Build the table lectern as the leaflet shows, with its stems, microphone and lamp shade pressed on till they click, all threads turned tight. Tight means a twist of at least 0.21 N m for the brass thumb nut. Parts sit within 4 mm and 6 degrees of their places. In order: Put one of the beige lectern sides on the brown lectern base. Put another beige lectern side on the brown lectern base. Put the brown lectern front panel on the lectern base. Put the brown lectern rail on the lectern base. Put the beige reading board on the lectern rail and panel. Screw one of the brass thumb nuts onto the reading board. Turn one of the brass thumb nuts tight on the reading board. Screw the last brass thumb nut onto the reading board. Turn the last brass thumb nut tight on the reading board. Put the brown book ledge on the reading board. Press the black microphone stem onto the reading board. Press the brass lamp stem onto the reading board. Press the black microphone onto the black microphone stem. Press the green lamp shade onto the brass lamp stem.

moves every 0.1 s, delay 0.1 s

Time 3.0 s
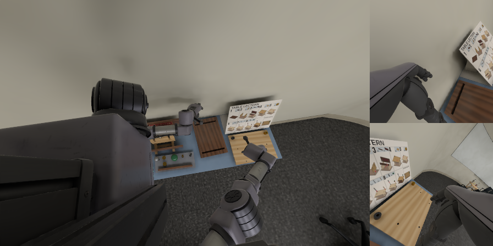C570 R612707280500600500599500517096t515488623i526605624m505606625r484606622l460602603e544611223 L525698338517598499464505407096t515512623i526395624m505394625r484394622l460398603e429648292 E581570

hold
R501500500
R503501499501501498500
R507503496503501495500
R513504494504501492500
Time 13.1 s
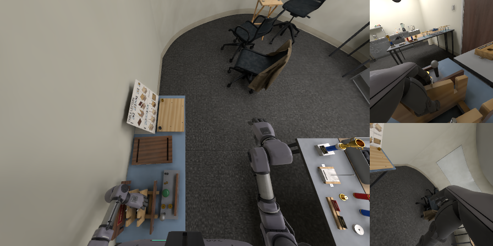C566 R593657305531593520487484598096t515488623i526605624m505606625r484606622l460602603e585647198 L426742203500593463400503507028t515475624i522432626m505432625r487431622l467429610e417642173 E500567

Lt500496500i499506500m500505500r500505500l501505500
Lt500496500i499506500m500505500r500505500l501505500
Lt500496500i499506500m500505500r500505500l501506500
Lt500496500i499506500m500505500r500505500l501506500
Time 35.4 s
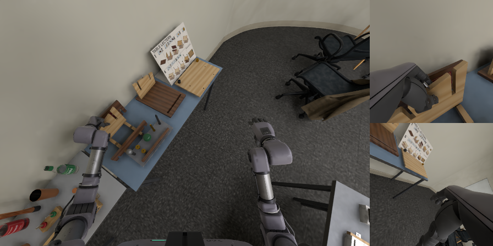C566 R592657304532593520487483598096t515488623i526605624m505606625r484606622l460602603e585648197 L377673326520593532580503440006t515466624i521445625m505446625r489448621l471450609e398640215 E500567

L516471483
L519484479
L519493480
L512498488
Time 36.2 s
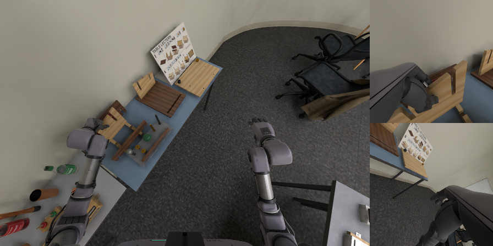C566 R592657304532593521487483598096t515488623i526605624m505606625r484606622l460602603e584648197 L386663317520593532580503441006t515466624i521445626m505446625r489448621l471450609e396639207 E500567

hold
hold
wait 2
B501501497
B504505490
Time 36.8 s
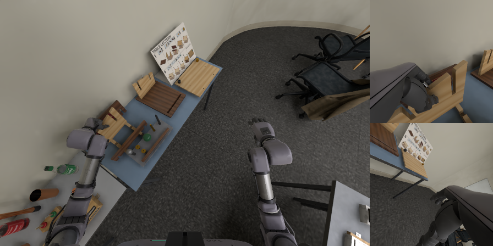C566 R592657304532593520487483598096t515488623i526605624m505606625r484606622l460602603e584648197 L386663317520593531580503440006t515466624i521445625m505446625r489448621l471450609e396639207 E500567

B508509480
L499499502 B512514469
L499499502 B516518459
B520522450
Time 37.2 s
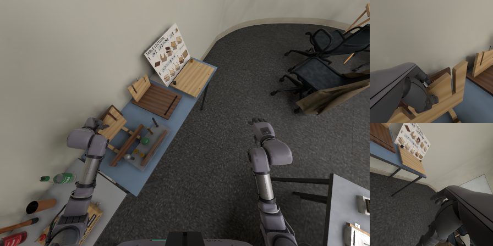C567 R596656301532593519490483598096t515488623i526605624m505606625r484606622l460602603e585646194 L390662321521593531578503438006t515466624i521445625m505446625r489448621l471450609e397638210 E500567

B524525442
B527528434
B530531427
B531532425
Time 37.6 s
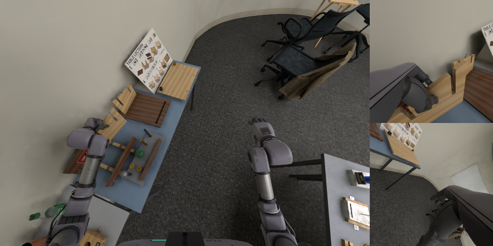C567 R593656304532593520489483598096t515488623i526605624m505606625r484606622l460602603e585646198 L387662322520593531579503439006t515466624i521445625m505446625r489448621l471450609e397638207 E500567

Lm500515492l499501500 B533533420
Ll499501500 B533534419
Ll499502500 B533533420
Ll499502499 B533534420
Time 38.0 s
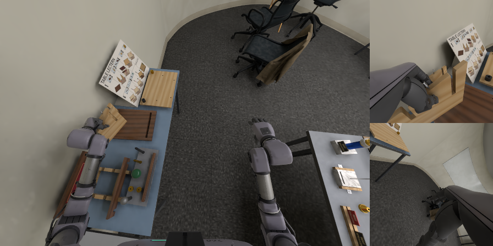C567 R597656301533593518494483598096t515488623i526605624m505606625r484606622l460602603e581646194 L392662329522593530576503435006t515466624i521445625m505446625r489448621l471450609e394638219 E500567

Ll499502499 B531532424
Ll499502499 B530531426
Lm500515491l499501500 B527527434
Ll499500500 B524525441
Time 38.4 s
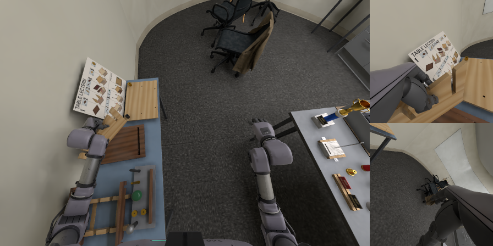C568 R595653296532593519493483598096t515488623i526605624m505606625r484606622l460602603e581643189 L390659322522593530576503436006t515466624i521445625m505446625r489448621l471450609e394635211 E500567

Ll499501500 B521522449
Ll499501500 B517518458
Ll499501500 B513515466
Ll499502500 B508510477
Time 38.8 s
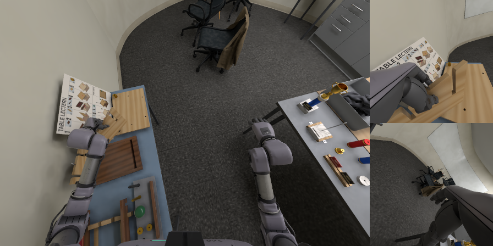C567 R593660299532593520489483598096t515488623i526605624m505606625r484606622l460602603e584651192 L387666317520593531579503439006t515466624i521445625m505446625r489448621l471450609e396643206 E500567

Ll499502499 B505506487
Li498527485l499502499
Lt505456475l499501500
Ll498500500
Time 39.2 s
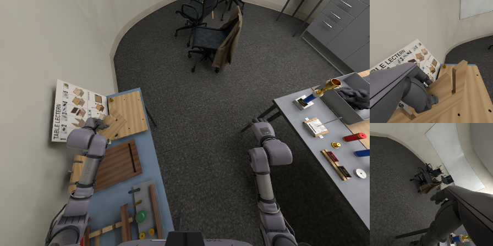C567 R593657302532593521486483598096t515488623i526605624m505606625r484606622l460602603e586647195 L387663315520593532580503441006t515466624i521445625m505447625r489448621l471450609e398639205 E500567

Ll498501500
Ll499502499
Ll498502500
Ll498501500
Ll498501500
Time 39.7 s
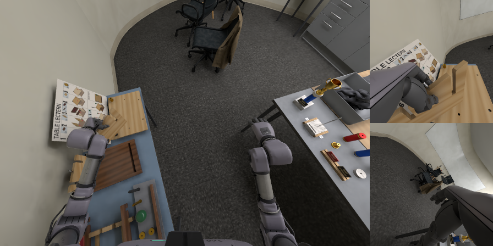C567 R592660300532593520487483598096t515488623i526605624m505606625r484606622l460602603e585651193 L386666313520593532580503440006t515466624i521445625m505446625r489448621l471450609e397643202 E500567

Ll498502499
Ll498502499
L500500499499504499500l498501500
L502500496498510498500l498500500
L503501492497517497500l498500500
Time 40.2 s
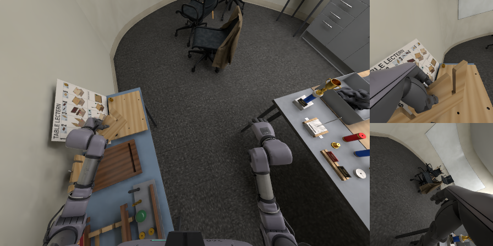C567 R593660300532593520487483598096t515488623i526605624m505606625r484606622l460602603e585651193 L386667313522593530578502437006t515466624i521445625m505446625r489448621l471450609e395642202 E500567

L505502489496523495500l498501500
L507502487495527495500l498501500
L509501486495530495500l498501500
L511502485495533496500l498502499
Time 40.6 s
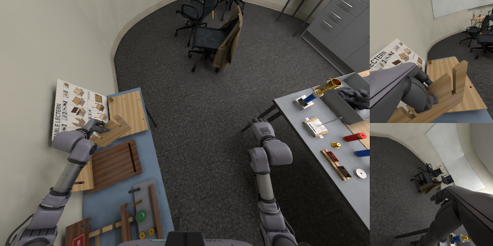C567 R592660300531593520487483598096t515488623i526605624m505606625r484606622l460602603e585651193 L390668307535593514552493415006t515466624i521445625m505446625r489448621l471449609e381629197 E500567

L510502485495532497500l498502500
L511502484496532497500l498501500
L511501485497532498500l498501500
L512502484498532499500l498502499
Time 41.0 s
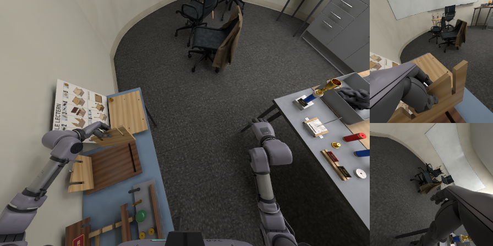C567 R592660300532593520487483598096t515488623i526605624m505606625r484606622l460602603e585651193 L395669298539591487501485401006t515466624i521445625m505446625r489448621l471450609e369613199 E500567

L513502483499533498500l498502500
L514502482499534498500m500516491l498501500
L514501482500533498500l498501500
L515502482502533497500l498502499
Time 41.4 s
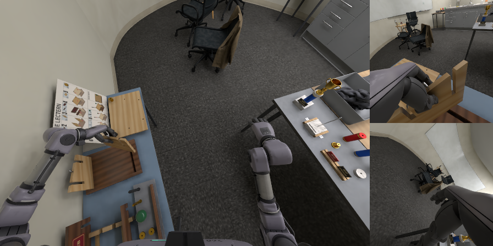C567 R592660300532593520487483598096t515488623i526605624m505606625r484606622l460602603e585651193 L400670290530590469455485412006t515466624i521445625m505446625r489448621l471450609e371616203 E500567

L515503481503534496500t506456475i498528485l498502500
L515503481503533495500l498501500
L515503480503533494500l497501500
L515504479503532493500l498501500
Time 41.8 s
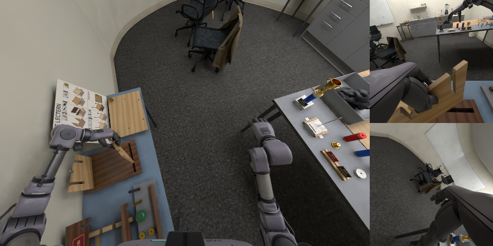C567 R592660300532593520487483598096t515488623i526605624m505606625r484606622l460602603e585651193 L406672282519590462418494443006t515466624i521445625m505447625r489448621l471450609e376623208 E500567

L514507480503531491500l498502500
L510510485502524492500m500516490r500505498l497502500
L506512492501513495500l497501499
L502512497l497500500
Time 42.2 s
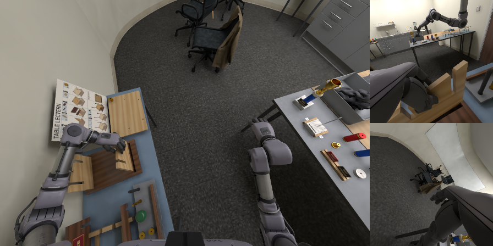C567 R592660300532593520487483598096t515488623i526605624m505606625r484606622l460602603e585651193 L411676275515590460404505474006t515466624i521445625m505447625r489448621l471450609e383631211 E500567

L500510499499501500500l497501500
L500506500l497501500
Ll497502499
Ll497502499
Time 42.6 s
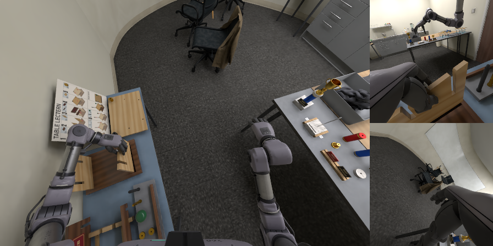C567 R592660300532593520487483598096t515488623i526605624m505606625r484606622l460602603e585651193 L411679275515590459403505475006t515466624i521445625m505447625r489448621l471449609e385633211 E500567

Ll497501500
Li498528484l497500500
Ll497500500
Lt506457475l497501500
hold
L500499500
Ll500502499
hold
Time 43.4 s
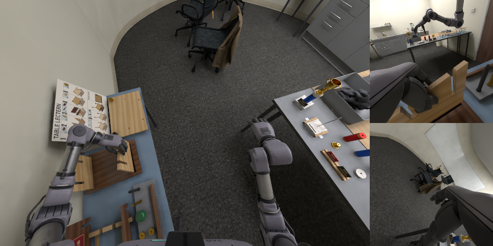C567 R592660300532593520487483598096t515488623i526605624m505606625r484606622l460602603e585651193 L411679275515590459403505475006t515466624i521445625m505447625r489448621l471449609e385633211 E500567

hold
L500505499500499500500
L501510499500498501500l499500500
L502510499
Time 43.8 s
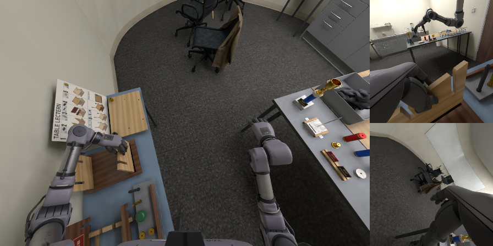C567 R592660300532593521487483598096t515488623i526605624m505606625r484606622l460602603e585651193 L411681275515590459404504474006t515466624i521445625m505447625r489448621l471450608e386634211 E500567

L501506501
L499503503
L498501504
L499502502501500500500
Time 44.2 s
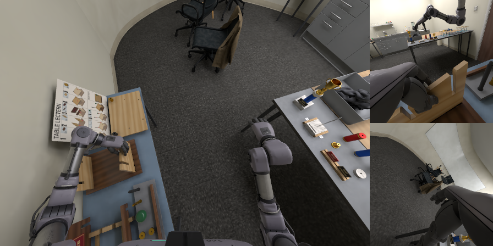C567 R592660300532593520487483598096t515488623i526605624m505606625r484606622l460602603e585651193 L411683275515590459404504473006t515466624i521445625m505447625r489448621l471449609e388635212 E500567

L500504499502500501500
L501505497502500501500
L501504497502500501500
L501504497503500501500
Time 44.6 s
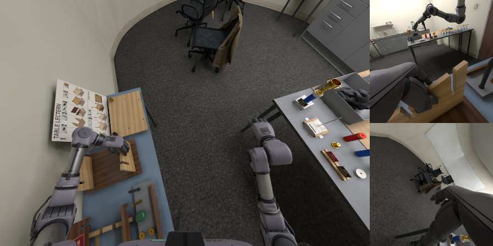C567 R592660300532593520487483598096t515488623i526605624m505606625r484606622l460602603e585651193 L411685275514591461404504473006t515466624i521445625m505447625r489448621l471449609e388635210 E500567

L501505497
hold
L500501500
hold
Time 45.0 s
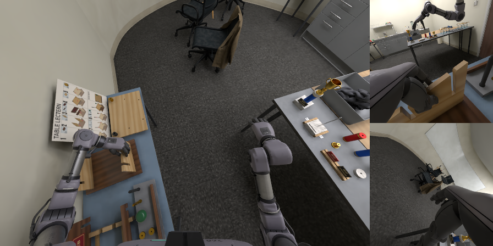C567 R592660300532593520487483598096t515488623i526605624m505606625r484606622l460602603e585651193 L412687274514592463404504473006t515466624i521445625m505447625r489448621l471449609e388635208 E500567

hold
Lt503476491i499515494m500508496r500503499
L500500499t501500500i500501500m500501500r500501500
Lt500501500i500499500m500499500r500499500l500499500
L500500499
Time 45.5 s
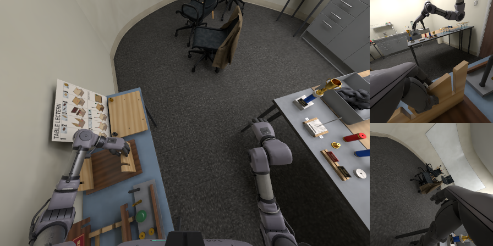C567 R592660300532593521487483598096t515488623i526605624m505606625r484606622l460602603e585651192 L411687274514592464404504473008t516468624i521445626m505446625r489448622l471449609e387635208 E500567

Lt499499499i500499499m500499499r500498500l500498500
L500499500t500500499i500499500m500499500r500498500l500498500
L500497501t500503500i500495500m500495500r500495500l499494500
L500494502t500506500i501490500m500489500r499491500l498491500
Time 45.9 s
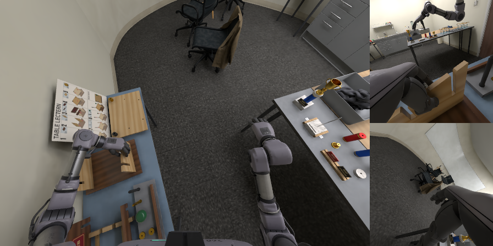C567 R592660300532593520487483598096t515488623i526605624m505606625r484606622l460602603e585651193 L411687274514592463404503473011t515470624i521443626m505444625r489446621l471447608e387635208 E500567

L499490503t500508500i501488499m500487500r499487500l497488501
L499486503t500509501i501489500m500488501r499487500l497485501
L498479504t500505500r499490500l497488501
L498473505t500502500m500496500
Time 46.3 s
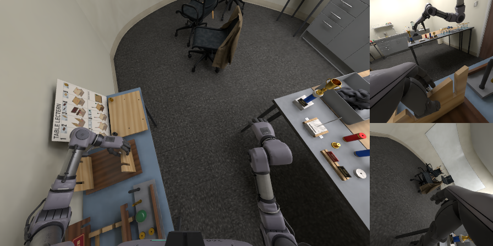C567 R592660300532593520487483598096t515488623i526605624m505606625r484606622l460602603e585651193 L411680275514592463404503473035t515479624i523429625m505429625r487430621l467430610e384632209 E500567

L498467506
L498465505r500499500
L499468502500500500500
L500473501
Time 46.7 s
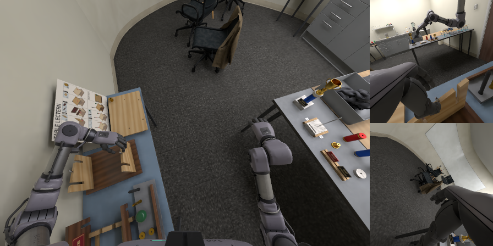C567 R592660300531593521487483598096t515488623i526605624m505606625r484606622l460602603e585651193 L410666277513592464404503473036t515479624i523428625m505428625r487428621l467428610e377624210 E500567

L500484500
hold
hold
hold
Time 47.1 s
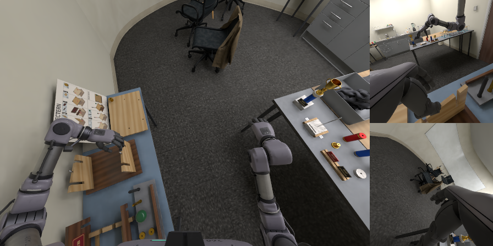C567 R592660300532593520487483598096t515488623i526605624m505606625r484606622l460602603e585651192 L410662277513592464404503473036t515479624i523428625m505428625r487428621l467428610e374621210 E500567

hold
hold
B499499504
B497497512
B495494522
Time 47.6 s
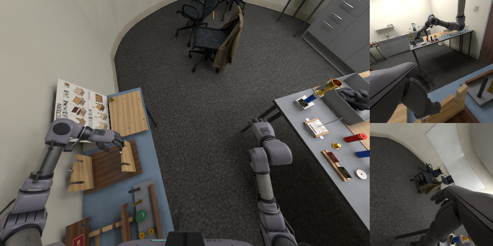C567 R592660301531593521485483597096t515488623i526605624m505606625r484606622l460602603e585651193 L410662276514592464404503472036t515479624i523428625m505428625r487428621l467428610e375621209 E500567

B493491531
B491489539
B490487546
B488485554
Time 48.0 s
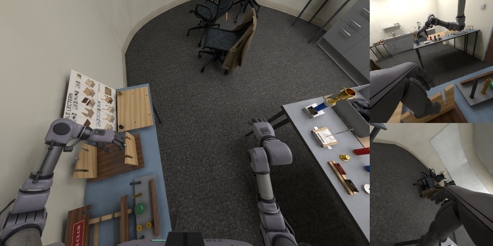C567 R594657303532593520487483598096t515488623i526605624m505606625r484606622l460602603e585647194 L411658280513592464404503473036t515479624i523428625m505428625r487428621l467428610e375617216 E500567

B487483560
B485481567
B484479572
B484479575
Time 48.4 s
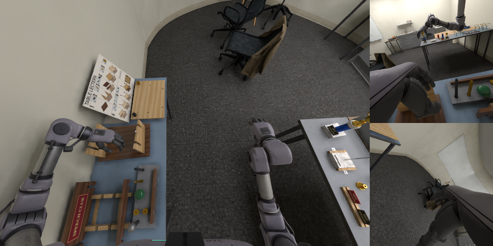C567 R594657305531593521485483597096t515488623i526605624m505606625r484606622l460602603e588647196 L413658278514592464404503471036t515479624i523428625m505428625r487428621l467428610e378617215 E500567

B484478579
B483477581
B482476582
B482476582
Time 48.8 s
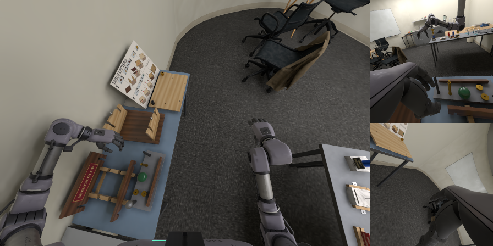C567 R589658307531593522481483597096t515488623i526605624m505606625r484606622l460602603e587649199 L409660274516592465405504468036t515479624i523428625m505428625r487428621l467428610e376618205 E500567

B483476582
B483477580
B483478579
B484479574
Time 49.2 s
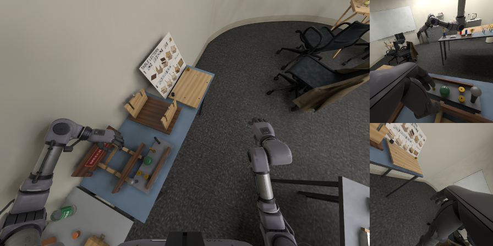C567 R589656305531593521484483597096t515488623i526605624m505606625r484606622l460602603e583647196 L407658277515592464405504470036t515479624i523428625m505428625r487428621l467428610e372617214 E500567

B485480570
B486482564
B488484558
B489485552
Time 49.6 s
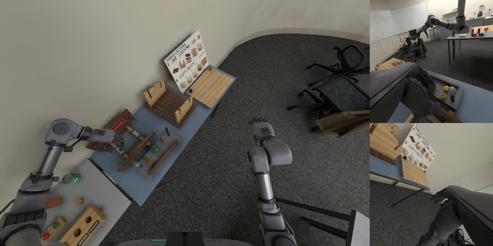C568 R590659303532593521486483598096t515488623i526605624m505606625r484606622l460602603e583649194 L408660278514592464404504472036t515479624i523428625m505428625r487428621l467428610e372619214 E500567

B490487545
B492490537
B494493529
B496495519
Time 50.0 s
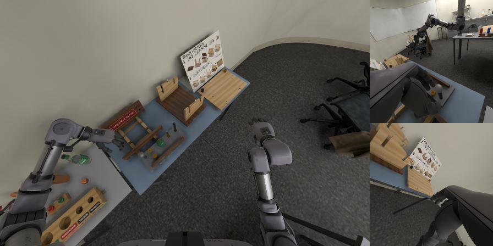C566 R594656306531593521485483597096t515488623i526605624m505606625r484606622l460602603e587646198 L412657280514592464404503472036t515479624i523428625m505428625r487428621l467428610e377616215 E500567

B497497510
hold
hold
hold
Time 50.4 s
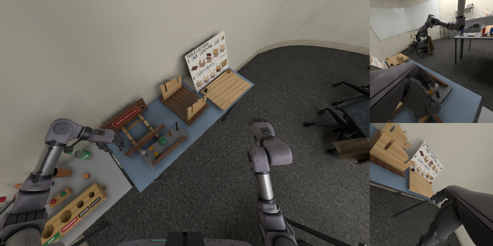C566 R595656305532593520487483598096t515488623i526605624m505606625r484606622l460602603e587646198 L413657282513592464404503473036t515479624i523428625m505428625r487428621l467428610e377616215 E500567

hold
hold
L498501506499493502500
L496502513498486504500
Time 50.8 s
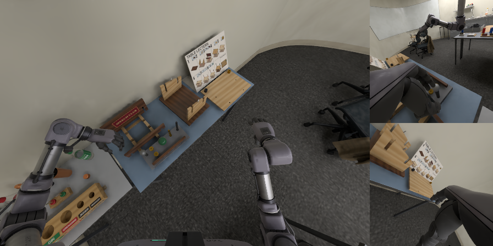C566 R595656305532593521486483598096t515488623i526605624m505606625r484606622l460602603e587646198 L413657282514592464404503472036t515479624i523428625m505428625r487428621l467428610e377616215 E500567

L494503518497480505500
L493504521497475505500
L492505524497471505500
L491505527497469504500
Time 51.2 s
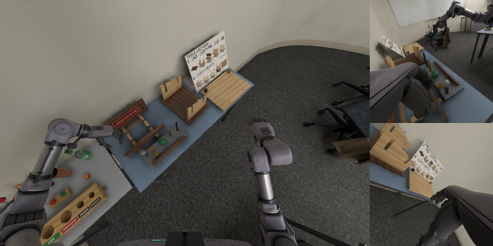C566 R595656305532593521486483598096t515488623i526605624m505606625r484606622l460602603e587646198 L410659290519592464418495443036t515479624i523428625m505428625r487428621l467428610e377616215 E500567

L491506529497467503500
L491506529498467502500
L490506528500467501500
L489506529501467500500
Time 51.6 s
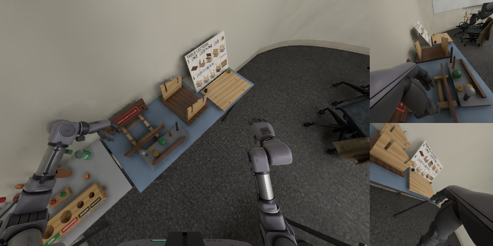C566 R595656305532593521486483598096t515488623i526605624m505606625r484606622l460602603e587646198 L407661303531591472454489412036t515479624i523428625m505428625r487428621l467428610e378617214 E500567

L489506530502467498500
L490506530503467497500
L490506530504467496500
L490507531506468494500
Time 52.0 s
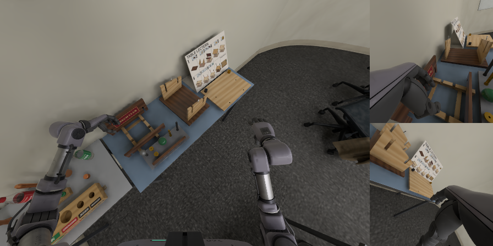C566 R595656305532593521486483598096t515488623i526605624m505606625r484606622l460602603e587646198 L402663316543590493500492400036t515479624i523428625m505428625r487428621l467428610e382623213 E500567

L489507532508469493500
L489507532509470492500
L490507530510473492500
L492507527510477492500
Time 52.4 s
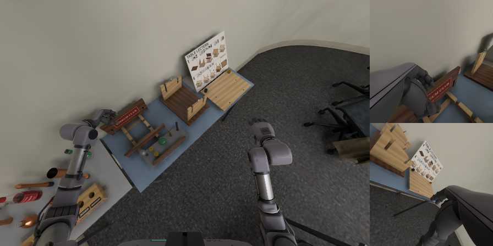C566 R595656305532593521486483598096t515488623i526605624m505606625r484606622l460602603e587646198 L398666331549584523542500409036t515479624i523428625m505428625r487428621l467428610e392632215 E500567

L494507524509481493500
L495506519508485494500
L498503511505492497500
hold
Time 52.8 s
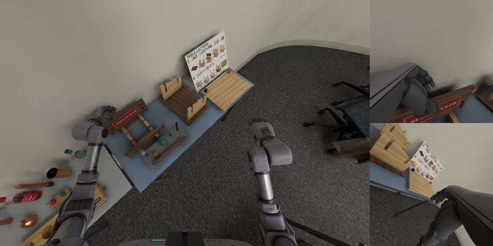C566 R595656305532593521486483598096t515488623i526605624m505606625r484606622l460602603e587646198 L395668341549575545564505423035t515479624i523428625m505430625r487428621l467428610e402639219 E500567

L498500502
L498500501500500500500m500496501
Lm500495501
Lm500494501
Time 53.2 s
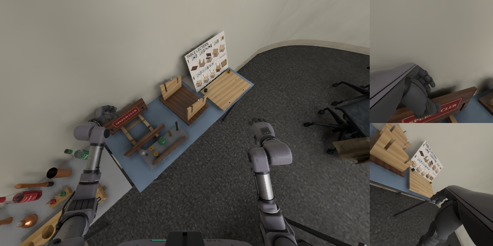C566 R595656305532593520486483598096t515488623i526605624m505606625r484606622l460602603e587646198 L395668341548574547565506424035t515479624i523428625m505431625r487428621l467428610e404640219 E500567

L499501501
L501509504m500494501
L503518507m500494500
L505522509m500493500
L504519509
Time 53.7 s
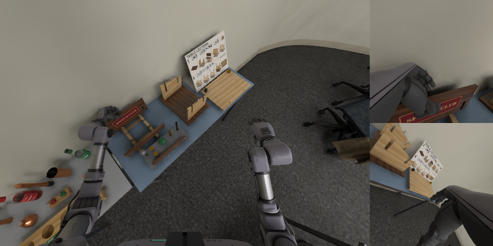C566 R595656305532593520486483598096t515488623i526605624m505606625r484606622l460602603e587646198 L397673342547574547565506425035t515479624i523428625m505430625r487428621l467428610e407641220 E500567

L502516507499502499500
L501513507m500492501
L501510506
L500508506m500491501
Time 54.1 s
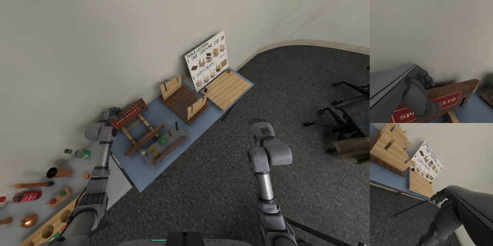C566 R595656305532593520486483598096t515488623i526605624m505606625r484606622l460602603e587646198 L399679344548574547565506424036t515479624i523428625m505429625r487428621l467428610e412643224 E500567

hold
L498501504
hold
Lm500491500
Lt500499500i500502500m500498500r500501500l500501500
Lt500496500i500505500m500504500r500505500l501504500
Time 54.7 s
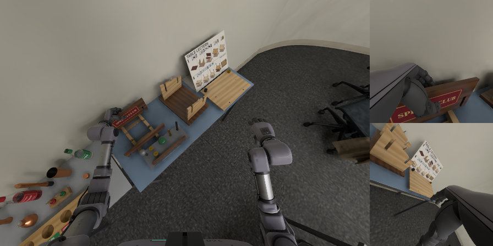C566 R595656305532593520486483598096t515488623i526605624m505606625r484606622l460602603e587646198 L399680345547574548565507425036t515479624i523428625m505429625r487428621l467428610e413643224 E500567

Lm500505500
Lt500496500i499505500m500505500r500504500l501504500
Lt500497500i499505500m500505500r500504500l501506500
Lt500497500i499505500m500504500r500504500
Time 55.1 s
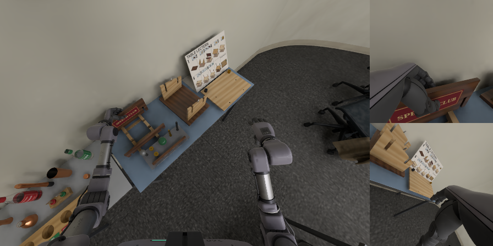C566 R595656305532593520486483598096t515488623i526605624m505606625r484606622l460602603e587646198 L399681345548574547565506424024t515474624i522435626m505436625r487433621l468433610e413643225 E500567

Lt500497500i499506500m500505500r500504500l501506500
Lt500496500i499506500m500505500r500504500l501506500
Lt500496500i499506500m500505500r500504500l501506500
Lt500496500i499506499m500505500r500504500l501507500
